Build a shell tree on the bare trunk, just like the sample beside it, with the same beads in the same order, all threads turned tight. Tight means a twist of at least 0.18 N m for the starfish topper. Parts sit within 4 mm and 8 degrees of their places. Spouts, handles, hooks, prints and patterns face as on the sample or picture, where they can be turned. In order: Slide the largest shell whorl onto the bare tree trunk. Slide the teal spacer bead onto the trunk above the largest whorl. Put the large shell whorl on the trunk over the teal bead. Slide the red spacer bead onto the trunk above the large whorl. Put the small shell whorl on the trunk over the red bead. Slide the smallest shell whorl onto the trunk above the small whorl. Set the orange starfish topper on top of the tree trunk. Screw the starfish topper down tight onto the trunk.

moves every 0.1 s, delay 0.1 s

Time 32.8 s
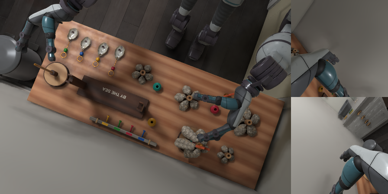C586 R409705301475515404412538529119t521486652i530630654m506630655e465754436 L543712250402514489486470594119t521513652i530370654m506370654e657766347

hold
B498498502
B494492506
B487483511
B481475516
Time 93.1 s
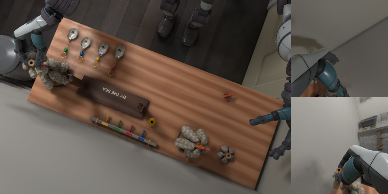C586 R397725297489560421401500514006t521541653i523579654m509556579e437750438 L594709234420514442441470575119t521514652i530370654m506370654e651763373

R500510500
R500513500e502501505
R501516500e503501507
R501521500
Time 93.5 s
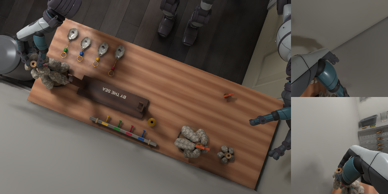C586 R397731297489560421401500514006t521541653i523579654m509556579e438750440 L594709234420514442441470575119t521514652i530370654m506370654e651763373

R500524500
R500523500
R500517500t502507498i501493498
R500509500t500502499i500498499
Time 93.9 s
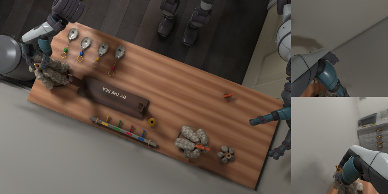C586 R398739297489560421401500514006t521541653i523579654m509556579e442753442 L594709234420514442441470575119t521514652i530370654m506370654e651763373

R500505500t500499500i500501500
hold
Rt500499500i500501500
Ri500501500
Rt500497500i500503500
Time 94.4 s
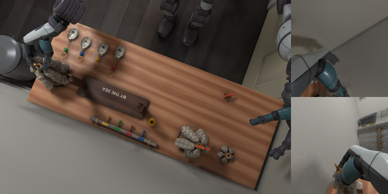C586 R398740297489560421401500514009t521539653i523581654m509556579e442753443 L594709234420514442441470575119t521514652i530370654m506370654e651763373

Rt500491500i499507500m500499504
Ri499506500m500500507
Ri499503500m500500507
Rm500500507
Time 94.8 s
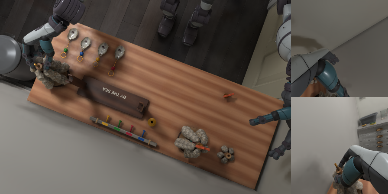C586 R398740297489560421401500514019t521531653i522587654m509555584e442753443 L594709234420514442441470575119t521514652i530370654m506370654e651763373

Ri500499500m500499506 Li499500500m500502500
Rm500499505 Li497500500m500524498
Rm499500503 Li494500500m500554482
Li493500499m502565454
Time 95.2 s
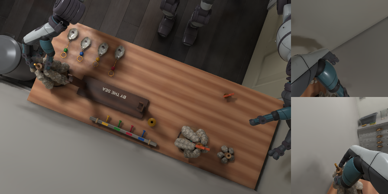C586 R398740297489560421401500514020t521530653i522587654m509554591e442753443 L594709234420514442441470575114t521514652i528370653m506387653e651763373

Rm500500501 Lm503546449
Lm502519465
hold
Lm500502492
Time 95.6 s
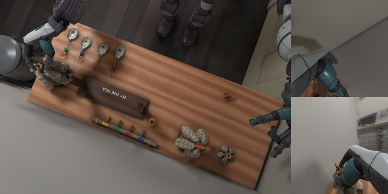C586 R398740297489560421401500514020t521530653i522587654m509554592e442753443 L594709234420514442441470575084t521514652i522374654m508445600e651763373

Li500501500m500500494
R501499509e497497510 L500504499500499499500t500497501i500504501
R504497521e498495523 L500510497500499497500t500493501i500506500
R509499535e503495536 L500515496501500496500t500490501i499506499
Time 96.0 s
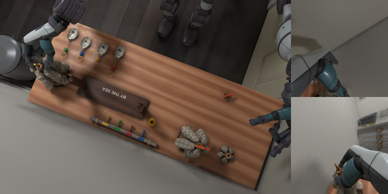C586 R398740299489560421401500514020t521530653i522587654m509554592e442752447 L594710233420515441440471574079t522512652i522381656m508445593e651763373

R515503543e511497545 L501517496501500495500t500490501i500507499
R521517539e520501545 L502522495502499494500t500490500i500508499
R525530528e528506536 L502525493502499493500t500490500i500509500
R527541517e533510527 L501527491502499493500t500490500i500510500
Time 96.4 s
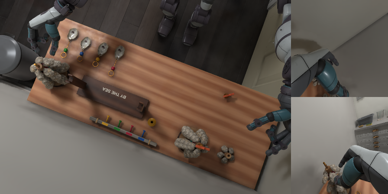C586 R404744315489560421401500514020t521530653i522587654m509554592e449752464 L595718231422522441438474574060t522498654i522390655m508445593e652763374

R527544510e534511520 L500529491502500492500t500490500i500510500
R524538507e530509515 L501529492502499492500t500490500i500511500
R520531507e524506512 L501529493502499492500t500490500i500511500
R513521506e516504509 L500530493502499492500t500490500i501511500
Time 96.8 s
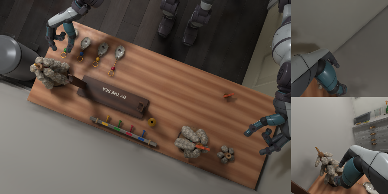C586 R414760319489560421401500514020t521530653i522587654m509554592e461756471 L595730228425531442435479573041t522486654i522404655m508445593e653762375

R506509503e507502504 L500528492502499492500t500490500i500505500
Re501500500 L500529492502499492500t500490500i500504500
L500530492503499492500t500498499i500506499
L501529492503499492500t501487497i503518496m500500497
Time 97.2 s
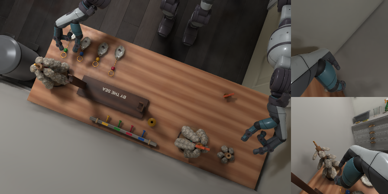C586 R417763320489560421401500514020t521530653i522587654m509554592e462756472 L596743225430541442432484571025t522474654i522412655m508446593e652763375

L501529492502499492500t500499500i500500501m500500501
L501529493502500492500t500497500i500500501m500500501e499500497
L501530493502499492500t499503501i498491501e499500497
L500529492502499492500i499496500
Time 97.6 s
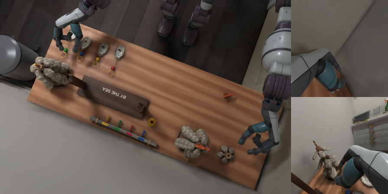C586 R417764320489560421401500514020t521530653i522587654m509554592e462756472 L596755222435551443430489571018t522470653i523417655m508446593e651763373

L499529492502499492500
L499527492502499492500
L498526493502499493500
L497523493502500493500
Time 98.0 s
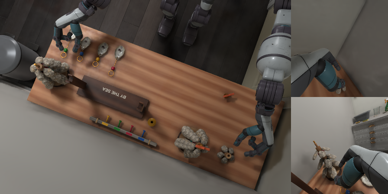C586 R417763320489560421401500514020t521530653i522587654m509554592e462756472 L596767219442559444428495569021t521471653i522414655m508446593e648764372

L496520494502500494500
L495516494501499495500e493501494
L494513495501499496500e493502495
L496508496
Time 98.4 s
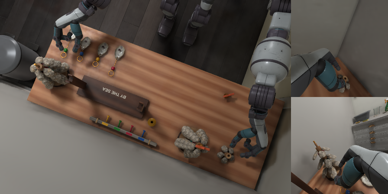C586 R417763320489560421401500514020t521530653i522587654m509554592e462756472 L595775216447564445428499569021t521471653i522414655m508446593e645764369

hold
hold
R500500500 L500500500
hold
hold
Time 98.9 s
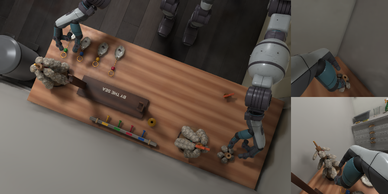C586 R417764320489560421401500514020t521530653i522587654m509554592e462756472 L594777215448566445428500569021t521471653i522414655m508446593e644765369

L499501499
L496504496
L493508493
L491511491500500499500
L490511490t500498500i500502500
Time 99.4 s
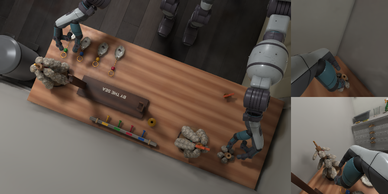C586 R417763320489560421401500514020t521530653i522587654m509554592e462756472 L592779213448566445428500569021t521471653i522414655m508446593e641765367

L491511491t500495500i501505500
L492509493
L495506496t500496500i501505500
Lt500497500i500505500
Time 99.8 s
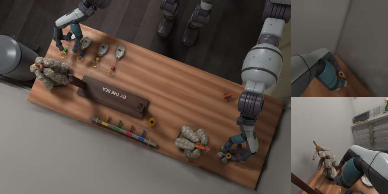C586 R417764320489560421401500514020t521530653i522587654m509554592e462756472 L589783210448566445428501569014t522466653i523418655m508446593e637766365

Lt500497500i500505500
Lt500497500i500505500
Lt500496500i501505500
Lt500498499i501503499
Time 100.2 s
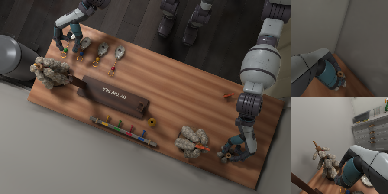C586 R417763320489560421401500514020t521530653i522587654m509554592e462756472 L589783210448566445428501569009t522464653i523423655m508446593e637766365

Lt500494498i501507497m500500497
Lt501489497i501511496m500501496
Li501510497m500500496
Lm500500496
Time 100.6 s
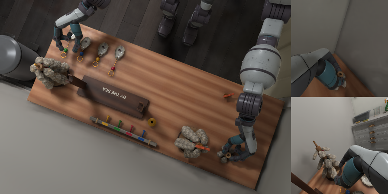C586 R417764320489560421401500514020t521530653i522587654m509554592e462756472 L589783210449566445428501569007t521463653i524425654m508446590e637766365

Lm500500496
L500494501501501500500m500500496
L499483503501503500500e513495496
L498470509500505500500m500500496e520493497
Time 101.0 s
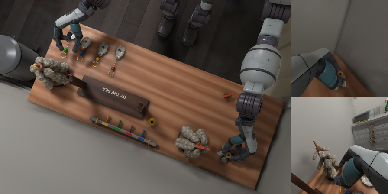C586 R417764320489560421401500514020t521530653i522587654m509554592e462756472 L589782210448566446428500569007t521463653i524424654m508446585e639765364

L495463519500506500500e524493502
L491460529500507500500m500500496e525494507
L488458535500508500500e525493510
L487459538500508500500m500499498e524493511
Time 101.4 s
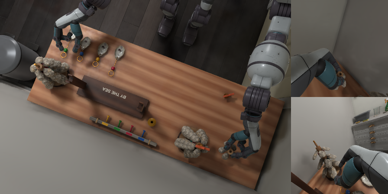C586 R417764320489560421401500514020t521530653i522587654m509554592e462756472 L586767219444566450434500575007t521463653i524424654m509445580e648763367

L486460540500508500500e523493510
L487463541500509500500e523493509
L486462541500509501500e522492507
L485461540501509501500e519491504
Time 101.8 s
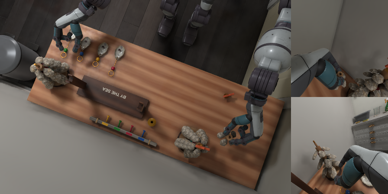C586 R417764320489560421401500514020t521530653i522587654m509554592e462757472 L580752235439566457443501582008t521463653i524424654m509445579e657760371

L482461540501509500500e515492500
L477464538500509500500e510494496
L471467536500509500500e503497490
L464468531501508501500e493500483
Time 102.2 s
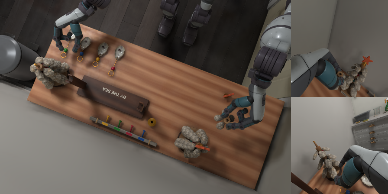C586 R417764320489560421401500514020t521530653i522587654m509554592e462757472 L572737252434566464452501588008t521463653i524424654m509445579e661758370

L458471527501508500500
L452476522500509500500
L447481517500509500500
L445484513501509501500e465504469
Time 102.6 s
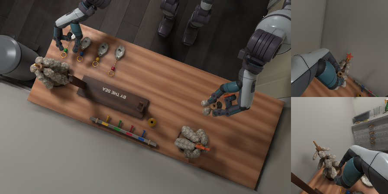C586 R417764320489560421401500514020t521530653i522587654m509554592e462756472 L554726262431567472463501593008t521463653i524424654m509445579e651760360

L444485510501509501500t503490497e463502468
L445487509500508500500e461501470
L444487510500508500500e458501473
L444487510500508500500e457500475
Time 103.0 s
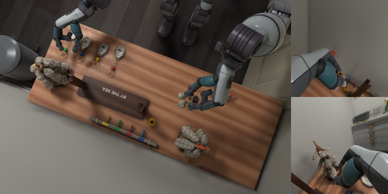C586 R417764320489560421401500514020t521530653i522587654m509554592e462756472 L531720266428567480473500596008t522462652i524424654m509445579e635761348

L444486510500509500500e456498476
L445487510500509500500e456497478
L445487510500508501500e456495479
L444487509500508501500e456493481
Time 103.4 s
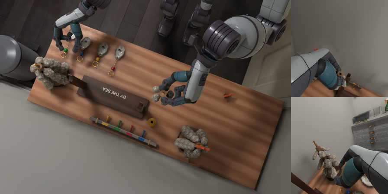C586 R417764320489560421401500514020t521530653i522587654m509554592e462757472 L508715271426567488485500599008t522462652i524424654m509445579e617759338

L444487510500508501500e459490479
L444486510500508500500e470481469
L444487510500508500500e479474460
L445487509500508501500e481470458
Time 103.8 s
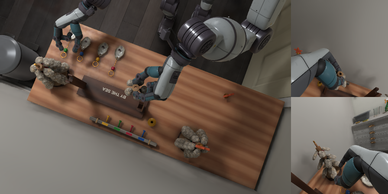C586 R417764320489560421401500514020t521530653i522587654m509554592e462756472 L485710275426567496495500600008t522462652i524424654m509445579e603752326

L445492510501509501500e482469460
L444494511500509501500e481467462
L444494511500508501500e483461460
L444500512500508500500e479465468
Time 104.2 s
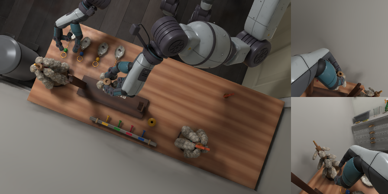C586 R417763320489560421401500514020t521530653i522587654m509554592e462757472 L462706279425566505507500600008t522462652i524424654m509445579e595739310

L445503512500508500500e471476483
L445507514501508500500e464488498
L444509514501508501500e462493504
L444510515500508501500e462494506
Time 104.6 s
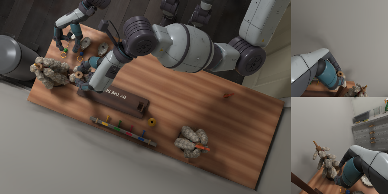C586 R417764320489560421401500514020t521530653i522587654m509554592e462756472 L440708285427567514518499598008t522462652i524424654m509445579e581731306

L445512514500508501500e462494507
L446513514500508501500e463493509
L446514514500508501500e464489507
L449515515500508501500e471477495
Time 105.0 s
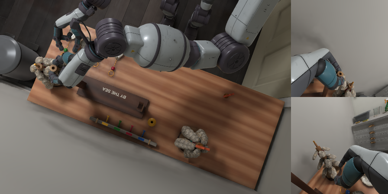C586 R417763320489560421401500514020t521530653i522587654m509554592e462756472 L417713291429567522529499596008t522462652i524424654m509445579e566727308

L453517513500507501500e478465483
L464517508500505501500e486462480
L477519505500504501500e492471484
L489516502501503501500e498484490
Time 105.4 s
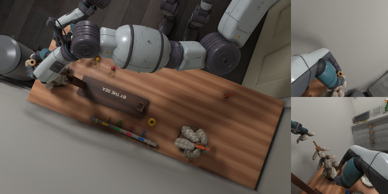C586 R416763320489560421401500514020t521530653i522587654m509554592e462756472 L400720296431567528538500593008t522462652i524424654m509445579e559713302

L497509500
hold
L501499500500500500500
hold
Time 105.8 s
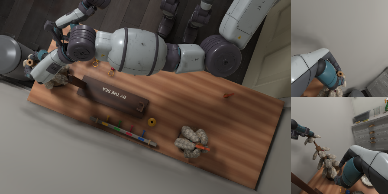C586 R417763320489560421401500514020t521530653i522587654m509554592e462756472 L398723296431566530540499592008t522462652i524424654m509445579e559712301

L500501500
L499503500e501497497
L500505500e501494495
L500506500e502492494
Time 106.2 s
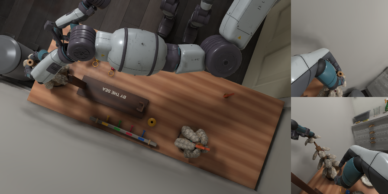C586 R417764320489560421401500514020t521530653i522587654m509554592e462756472 L398724296431566530540500592008t522462652i524424654m509445579e559711300

L500507500e502493495
L500508500e502496497
L500508500
L500507500
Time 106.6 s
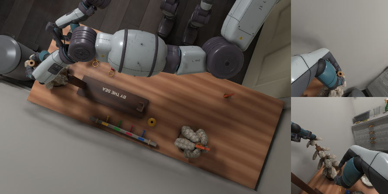C586 R417763320489560421401500514020t521530653i522587654m509554592e462756472 L398727296431566530540499592008t522462652i524424654m509445579e560709299

L500508500
L500510499
L500513500
L501515500
